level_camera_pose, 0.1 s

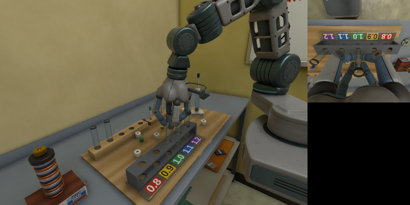R 42 260 476, -13 99 8, -99 -12 -9, 19, tips 0 -19 157, 19 0 157, 0 19 157, -19 0 157. Base. Camera 424, -2 36 93, 100 6 0
R510565369487599508401488491019t500500500i500500500m500500500r500500500 B500500500

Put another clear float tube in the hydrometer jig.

R510566369489599507401489491004t500510495i483500491m500483491r517500491
